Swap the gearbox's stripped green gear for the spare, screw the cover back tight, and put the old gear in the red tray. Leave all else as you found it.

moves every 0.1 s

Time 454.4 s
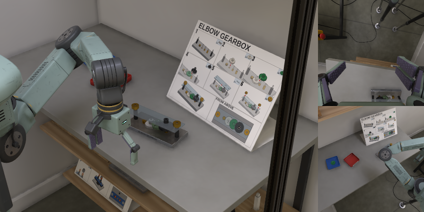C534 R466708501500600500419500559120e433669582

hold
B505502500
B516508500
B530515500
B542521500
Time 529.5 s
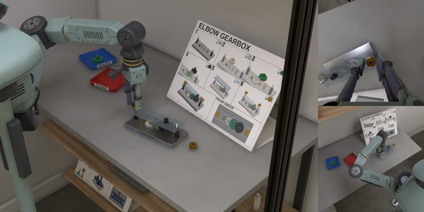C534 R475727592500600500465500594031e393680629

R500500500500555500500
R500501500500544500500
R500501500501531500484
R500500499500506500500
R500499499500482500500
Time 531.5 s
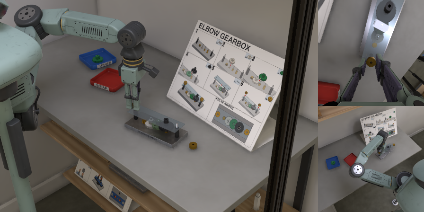C534 R475727592500600500474500403024e391669625

R500500500500444500500e500501500
R500500500500444500500e499498499
R500500500500444500500e500500500
R500500500500444500500e501505502
R500499500500445500500e501503501
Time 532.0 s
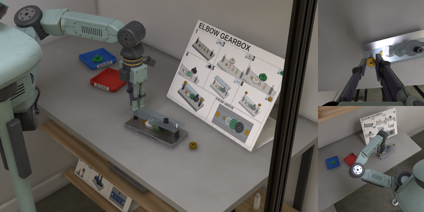C534 R474726592500600500570500429024e391670625

R500500500500444500500e499496498
R500500500500444500500e500498499
R500500500500444500500e501505502
R500500500500445500500e501502501
R500499500500445500500
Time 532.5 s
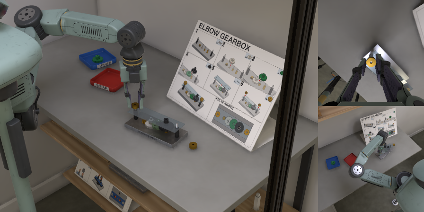C534 R474726592500600500597500524024e391670626

R500499500500445500500e499491496
R500500500500456500500e501502500
R500500500500468500500
R500500500500483500500
R500500500500494500500
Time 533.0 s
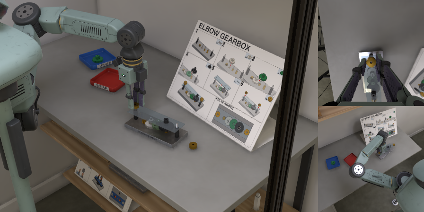C534 R475726592500600500566500575024e390667624

hold
hold
R500500500500512500510
R500500500500525500507e504513505
R500500500500539500500
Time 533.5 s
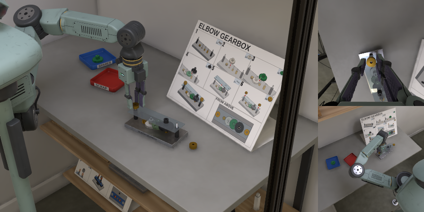C534 R475726592500600499583500556030e390669625

R501500501501550500500
R500500500501554500500e507523507
R500500500500556500500
R500500500500556500500e505516504
R500500500500555500500e502501500
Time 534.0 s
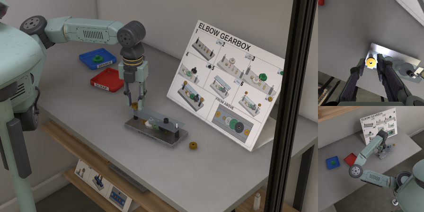C534 R475726592500600500592500460031e393680629

R500500500500555500500
R500500500500556500500e500497499
R500500500500557500500
R500500500501555500500e500499500
R500500500500556500500e499499500
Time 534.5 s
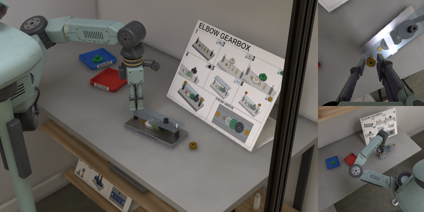C534 R475726592500600500512500401031e393680629

R500500500500555500500e501501500
R500500500500556500500e499499500
R500500500500557500500
R500500500500556500500e499497499
R500500500500556500500e499499500
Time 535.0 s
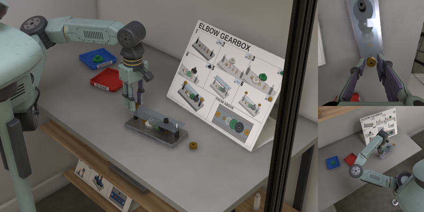C534 R475726592500600500420500440031e393680629

R500500500500556500500e499499500
R500500500500555500500e500500500
R500500500500555500500e500501500
R500500500500556500500e499497499
R500500500500556500500
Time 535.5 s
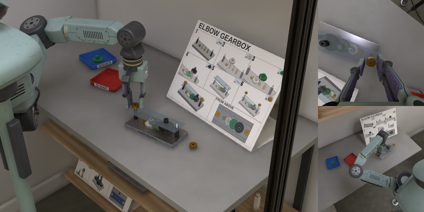C534 R475726592500600500407500537031e393680628

R500500500500556500500e499499500
R500500500500556500500e501500500
R500500500500556500500e500497499
R500500500500557500500e499500500
R500500500500554500500
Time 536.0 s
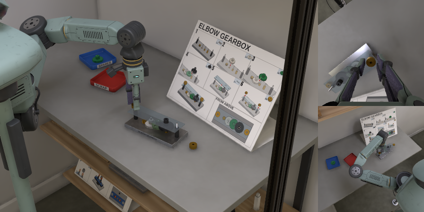C534 R475726592500600500475500597031e393680628

R500500500500545500500
R500501500500529500484
R500500500500506500500
R500499499500482500500
R500500500501462500500
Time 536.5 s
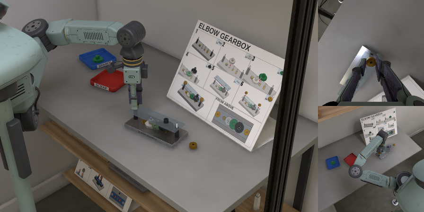C534 R475726592500600500508500600024e394683629

R501500500500450500500e495479495
R501500500500446500500
R500500500500445500500
R500500500500444500500
R500500500500444500500
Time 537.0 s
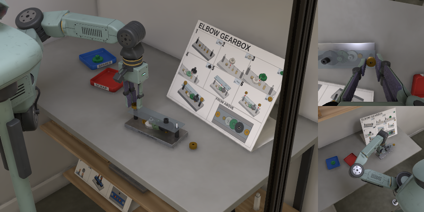C534 R475726592500600500416500554024e391672626

R500500500500444500500e500492497
R500500500500444500500e500499500
R500500500500444500500e501503501
R500500500500444500500e500499500
R500500500499445500500e500502501
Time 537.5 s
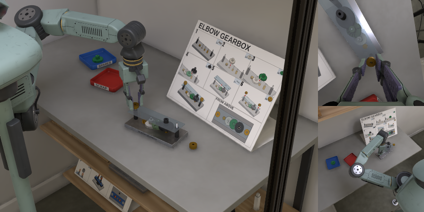C534 R475726592500600500411500454024e391670625

R500500500500444500500e499499500
R500500500500445500500e500501500
R500500500500445500500e499500500
R500500500500445500500e500502501
R500500500500445500500
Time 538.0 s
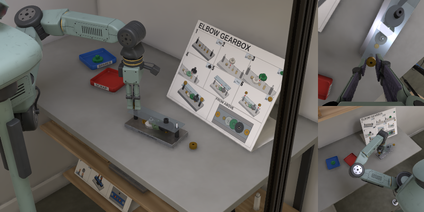C534 R475726592500600500493500400024e391670625

R500500500500444500500e499499500
R500500500500444500500e499500500
R500500500500444500500e500503501
R500500500500445500500e500503501
R500500500500444500500e500504502
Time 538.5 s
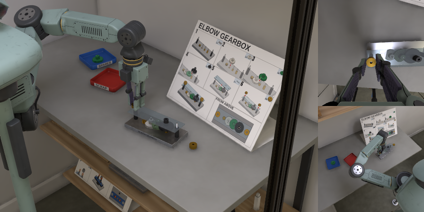C534 R474726592500600500583500444024e391670625

R500500500500445500500e499495498
R500500500500445500500e500499499
R500500500500444500500e499498499
R500499500500443500500e502501500
R500498500501445500500e500496499
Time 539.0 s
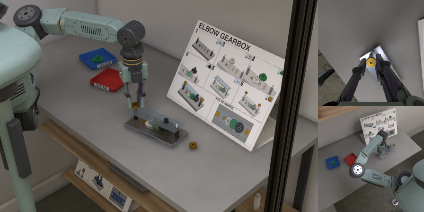C534 R474726592500600500591500542024e390669625

R500498500500455500500
R500498500500468500500
R500499500500483500500
R500500500500494500500
R500500500
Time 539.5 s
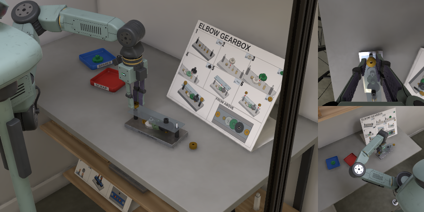C534 R475726592500600500567500574024e390665624

hold
R500498500500501500500
R500493500
R500487500500502500500
R498485502500507500500
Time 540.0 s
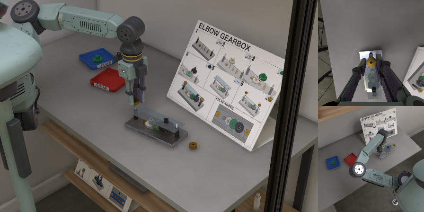C534 R475722592500600500569500572024e389664623

R495485506500511500500
R489491513500514500500
R485497518500517500500
R485505518500518501500e484519506
R488510515500518501500
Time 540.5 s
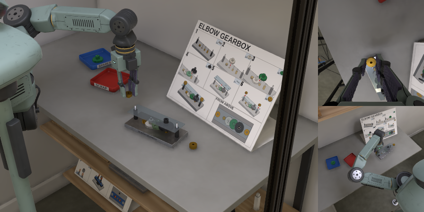C534 R469719599500600500585500552024e383669624

R490515512500518500500
R491517510500518500500
R493521508501518500500
R495523506501518500500
R497524503500517500500
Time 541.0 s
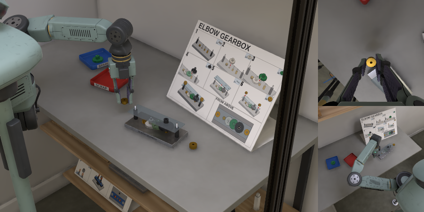C534 R464731604500600500598500517024e378678627

R498524502500516500500
R499521501500513500500
R499517501500510500500
R500513500500505500500
R500510500
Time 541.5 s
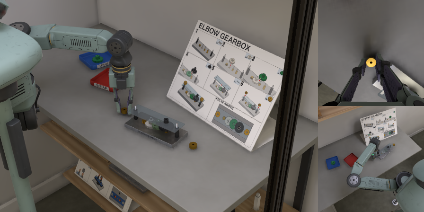C534 R464740605500600500600500500024e377685628

R500506499
hold
hold
R500501500500510500514
R500501500500522500500e500510502
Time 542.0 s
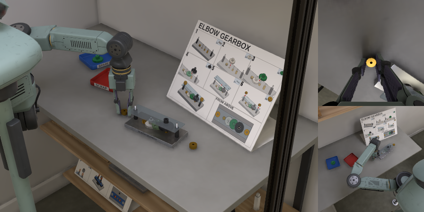C534 R464741605500600500599500489028e377686628

R500499500500534500500
R500498500500542500500
R500498500500547500500
R500498500500548500500
R500498500500549500500
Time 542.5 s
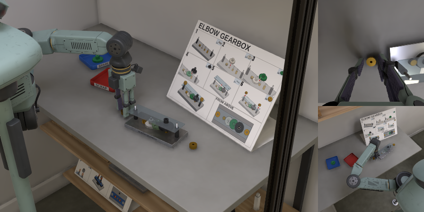C534 R464740604500600500561500421038e378691629

R500498500500547500500e502501500
R500498501500539500500e498492499
R500498500500528500500
R500499500500515500500
R500500500500505500500
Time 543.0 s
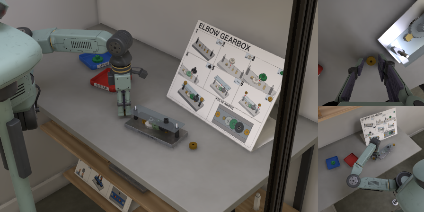C534 R464740605500600500513500401038e378690629

R500500500
hold
R500499500
R500492500500501500500
R500483500500504500500
R500472500500509500500e501481497
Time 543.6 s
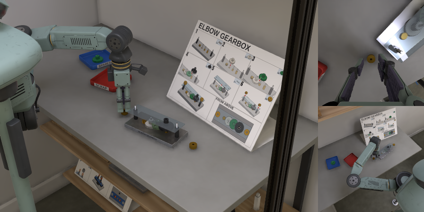C534 R464735605500600500508500400038e378689629

R501465499500513500503e500467494
R505462496500515500500e506468494
R510467491500516500508
R519476484500517500500
R525486477500517500511
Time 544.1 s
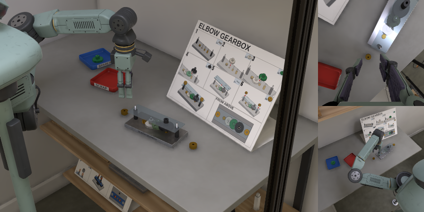C534 R470718599500600500479500402047e384676627

R531493471500517500500
R535498468500517500514
R537500467500518500500
R535502468500518500509
R527507475500515500500
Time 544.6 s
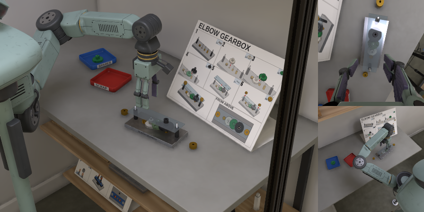C534 R488717583499600500449500414068e408674625

R519512482500513499500
R511515490500509499500
R504514497500505499500
R500509500
R500503500499501500500
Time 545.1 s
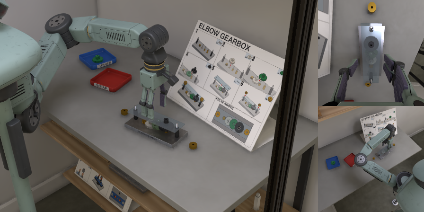C534 R492723579500600501439500421067e415677625

R500500500
hold
hold
R500507500
R500513500
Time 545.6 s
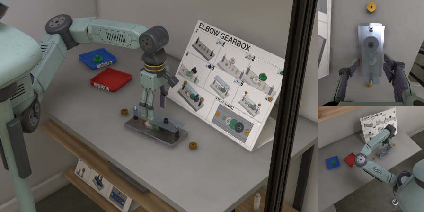C534 R492725579500600500439500421067e415678625

R500516500
R499514500
R499508500
hold
hold
R500500500500500499478
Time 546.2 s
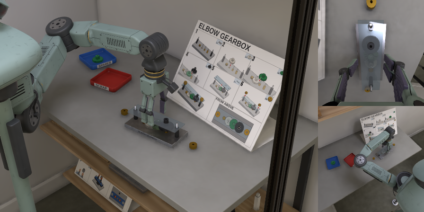C534 R492730579500600500439500421067e415680626

hold
R500500500500500500500
hold
hold
hold
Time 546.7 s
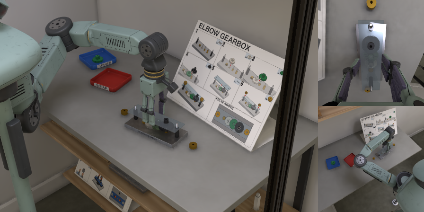C534 R492730579500600500439500421055e415680626

hold
hold
hold
hold
R500492500
R500484500
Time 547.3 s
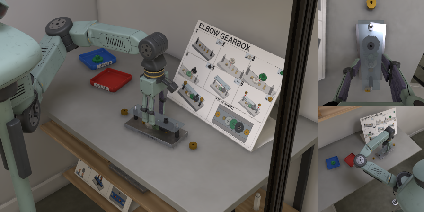C534 R492729579500600500439500421055e415680626

R500478500
R498477497
R489484481
R479494465e502495498
R475507459
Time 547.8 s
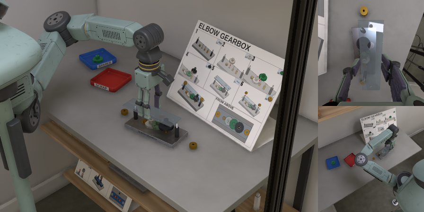C534 R487720571501600500439501421055e415675624

R477521462
R483534471
R488541480
R494537490
R498529496
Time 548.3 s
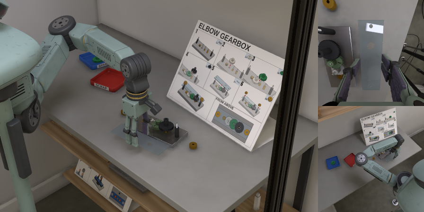C534 R479737558500600500439500421055e418679625

R499520499
R500513500
R500506500
R500502500
hold
